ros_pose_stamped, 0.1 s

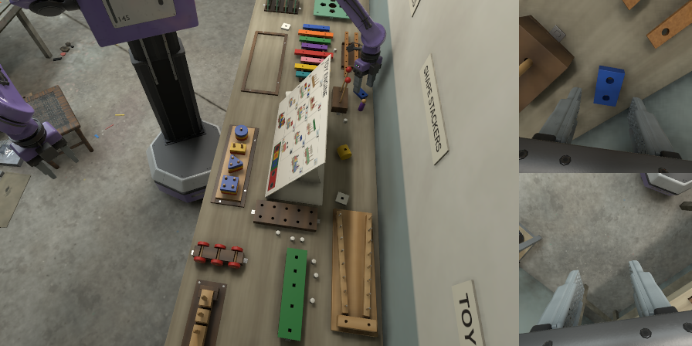R 530 -318 243, 0 0 -100, -48 88 0, 56. L 395 734 46, 18 3 -98, -16 99 0, 57. Base. Camera 1109 19 950, -46 18 -87, 35 94 1
right_pose: {position: {x: 0.5298, y: -0.3184, z: 0.2426}, orientation: {x: 0.248, y: -0.969, z: 0.000, w: 0.000}}
right_gripper: {position: 0.0555}
left_pose: {position: {x: 0.3946, y: 0.7339, z: 0.0463}, orientation: {x: -0.080, y: 0.992, z: 0.007, w: 0.093}}
left_gripper: {position: 0.0567}
base: {forward: 0.0000, left: 0.0000, turn_left: 0.000}

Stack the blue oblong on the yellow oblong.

right_pose: {position: {x: 0.5297, y: -0.3187, z: 0.2425}, orientation: {x: 0.248, y: -0.969, z: 0.000, w: 0.000}}
left_pose: {position: {x: 0.3944, y: 0.7344, z: 0.0443}, orientation: {x: -0.082, y: 0.992, z: 0.008, w: 0.094}}
